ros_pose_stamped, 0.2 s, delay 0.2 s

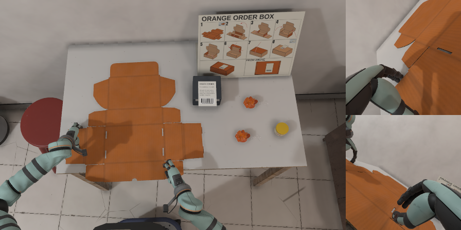R 383 -142 60, 44 36 -82, 86 10 51, 16, tips 13 26 103, 18 53 104, 4 56 104. L 540 228 12, 0 1 -100, -100 0 0, 81, tips 13 11 103, 18 -89 104, 3 -90 105. Base. Camera 150 -192 1326, 34 1 -94, -3 -100 -3
right_pose: {position: {x: 0.3831, y: -0.1418, z: 0.0598}, orientation: {x: 0.603, y: 0.738, z: 0.296, w: 0.060}}
right_gripper: {position: 0.0155}
right_thumb: {thumb_x: 0.0131, thumb_y: 0.0262, thumb_z: 0.1033}
right_index: {index_x: 0.0177, index_y: 0.0527, index_z: 0.1042}
right_middle: {middle_x: 0.0035, middle_y: 0.0559, middle_z: 0.1044}
left_pose: {position: {x: 0.5403, y: 0.2275, z: 0.0122}, orientation: {x: -0.707, y: 0.708, z: 0.004, w: 0.001}}
left_gripper: {position: 0.0806}
left_thumb: {thumb_x: 0.0128, thumb_y: 0.0108, thumb_z: 0.1032}
left_index: {index_x: 0.0178, index_y: -0.0890, index_z: 0.1039}
left_middle: {middle_x: 0.0034, middle_y: -0.0895, middle_z: 0.1053}
base: {forward: 0.0000, left: 0.0000, turn_left: 0.000}

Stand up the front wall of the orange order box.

right_pose: {position: {x: 0.3420, y: -0.0994, z: 0.0441}, orientation: {x: 0.536, y: 0.729, z: 0.417, w: 0.085}}
right_gripper: {position: 0.0218}
right_thumb: {thumb_x: 0.0132, thumb_y: 0.0222, thumb_z: 0.1043}
right_index: {index_x: 0.0177, index_y: 0.0567, index_z: 0.1052}
right_middle: {middle_x: 0.0035, middle_y: 0.0569, middle_z: 0.1054}
left_pose: {position: {x: 0.5402, y: 0.2275, z: 0.0118}, orientation: {x: -0.707, y: 0.708, z: 0.004, w: 0.000}}
left_thumb: {thumb_x: 0.0127, thumb_y: 0.0104, thumb_z: 0.1033}
left_index: {index_x: 0.0178, index_y: -0.0891, index_z: 0.1043}
left_middle: {middle_x: 0.0034, middle_y: -0.0880, middle_z: 0.1054}
